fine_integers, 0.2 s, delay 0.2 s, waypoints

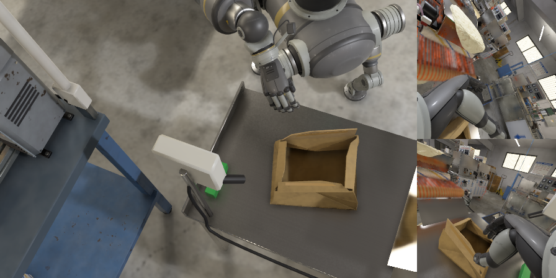R 463 -292 231, 27 33 -90, 93 -33 16, 40, tips 13 13 104, 18 66 105, 3 66 105, -10 66 102, -23 67 92. L 585 -13 436, 29 -96 5, -89 -25 38, 81, tips 13 10 103, 18 -89 104, 3 -89 105, -11 -90 102, -24 -88 86. Camera 951 -530 1216, -43 0 -90, 35 92 -16
46260,-29216,23129,-23872,-17527,-6459,3966,1267,1339,10422,1781,6571,10525,319,6561,10527,-1022,6572,10186,-2320,6741,9201,58516,-1266,43602,14859,-7013,11592,8060,1260,1028,10332,1775,-8898,10427,334,-8947,10526,-1057,-9014,10208,-2359,-8787,8575

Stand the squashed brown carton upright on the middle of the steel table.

done
